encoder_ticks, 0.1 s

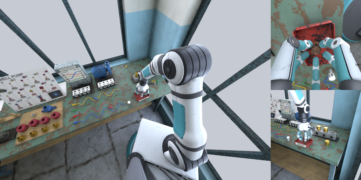R joints -37 33 114 0 33 -120, 444 285 51, 0 0 -100, -92 39 0, 37, tips 0 -26 146, 25 -8 146, 15 21 146, -16 22 147, -25 -8 147. Torso joints 630. Base. Head 18 58. Camera 7 210 811, 50 16 -85, 31 -95 0
1632,2422,3349,2046,2419,680,37,0,-26,146,25,-8,146,15,21,146,-16,22,147,-25,-8,147,630,0,0,2048,2252,2711

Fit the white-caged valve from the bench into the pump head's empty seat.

1632,2377,3353,2046,2462,660,50,0,-33,146,31,-10,146,19,26,146,-20,27,147,-31,-10,147,630,0,0,2048,2251,2710
